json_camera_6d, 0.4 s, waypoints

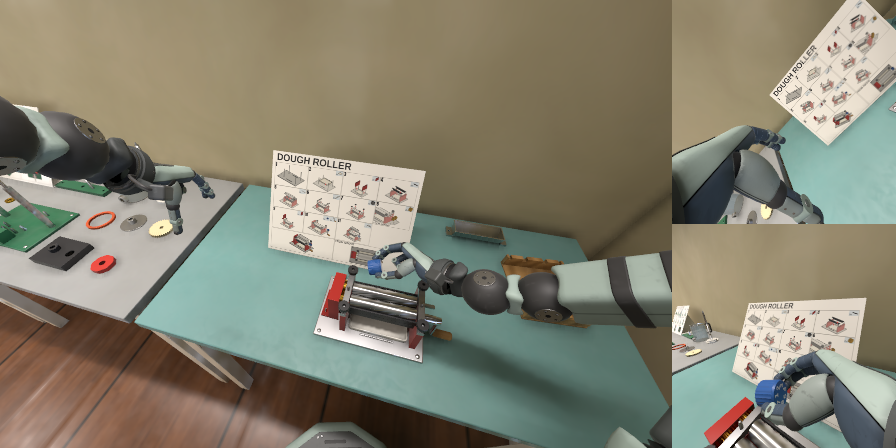R 93 90 531, -82 36 46, 3 -76 65, 24, tips 13 19 104, 19 56 105, 5 55 105, -8 36 47. L -262 -26 455, 0 70 71, -16 70 -69, 81, tips 12 9 104, 20 -88 105, 5 -88 106, -8 -34 55. Base. Camera 1479, 0 -70 -71
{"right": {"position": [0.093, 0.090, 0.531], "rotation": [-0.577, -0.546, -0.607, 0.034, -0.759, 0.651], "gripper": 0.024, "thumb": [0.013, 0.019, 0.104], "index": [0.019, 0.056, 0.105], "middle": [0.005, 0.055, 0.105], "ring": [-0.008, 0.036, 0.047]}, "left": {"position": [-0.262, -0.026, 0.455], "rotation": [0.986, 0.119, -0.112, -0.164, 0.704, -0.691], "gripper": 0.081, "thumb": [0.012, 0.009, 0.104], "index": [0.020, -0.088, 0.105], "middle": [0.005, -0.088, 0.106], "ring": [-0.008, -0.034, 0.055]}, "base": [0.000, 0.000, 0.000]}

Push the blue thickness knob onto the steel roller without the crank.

{"right": {"position": [0.163, 0.107, 0.516], "rotation": [-0.319, -0.932, -0.172, 0.214, -0.247, 0.945], "gripper": 0.009, "thumb": [0.014, 0.038, 0.099], "index": [0.018, 0.044, 0.102], "middle": [0.005, 0.047, 0.102], "ring": [-0.008, 0.035, 0.048]}, "left": {"position": [-0.262, -0.026, 0.455], "rotation": [0.987, 0.119, -0.112, -0.163, 0.704, -0.691], "gripper": 0.081, "thumb": [0.012, 0.009, 0.104], "index": [0.020, -0.088, 0.105], "middle": [0.005, -0.088, 0.106], "ring": [-0.008, -0.034, 0.055]}, "base": [0.000, 0.000, 0.000]}
